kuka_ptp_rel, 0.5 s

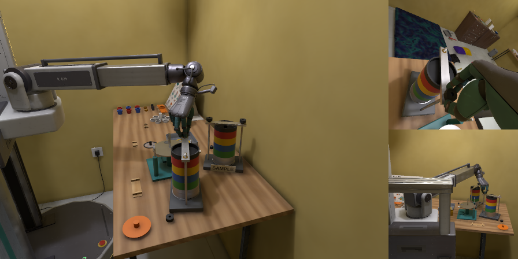R joints 38 94 259 -36 -103 102, 547 -535 1018, 1 -1 -100, -82 -57 0, 21, tips 13 29 122, 25 64 123, 6 67 122, -8 28 69, -17 30 58. Torso joints 672. Base. Camera 204 -1240 1376, 43 80 -40, 88 -47 0

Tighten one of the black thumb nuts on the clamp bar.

PTP_REL {A1 2.47, A2 0.58, A3 -98.9, A4 5.95, A5 32.48, A6 -47.79}
GRIP(32.3)
SET_thumb({thumb_x 0.5, thumb_y -6.8, thumb_z 0.1})
SET_index({index_x -0.5, index_y 8.1, index_z -0.6})
SET_middle({middle_x 1.0, middle_y 7.5, middle_z 0.6})
SET_ring({ring_x 0.0, ring_y 1.6, ring_z 3.2})
SET_little({little_x -0.3, little_y 0.3, little_z 3.6})
